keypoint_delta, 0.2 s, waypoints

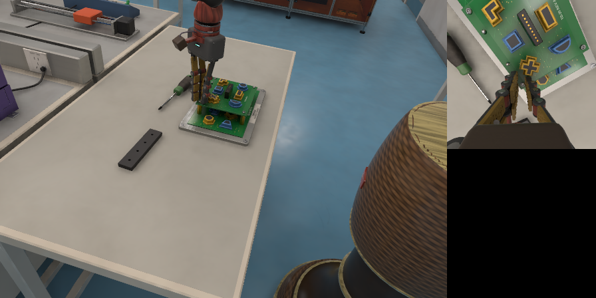R -11 459 761, 0 100 0, 69 0 -73, 13. Camera 531, 7 65 76, 99 -11 0

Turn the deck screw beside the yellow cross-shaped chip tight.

R478499483500499501500499501
